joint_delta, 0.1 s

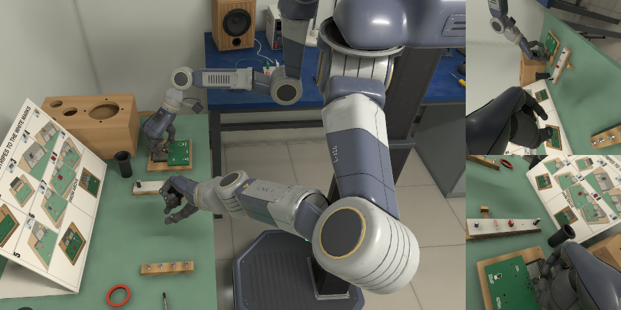R joints -14 7 21 82 26 -63 -53, 471 -153 30, 0 0 -100, 78 62 -1, 1, tips 17 34 107, 19 55 108, 7 45 63, -10 43 56, -22 42 51. L joints 76 76 -138 114 -27 -16 32, 417 194 151, 67 13 -73, -18 98 1, 4, tips 15 -33 125, 16 -60 125, 6 -44 74, -10 -40 66, -21 -39 59. Torso joints 709. Base. Camera 309 741 855, -5 -72 -69, -100 6 1

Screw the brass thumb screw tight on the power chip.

R451449475542370605797499t501506497i501492496m500499501r500500500l500500500 L498500500500501499500499t500501499i499500500m500500499r500500500l500500499 B500500500
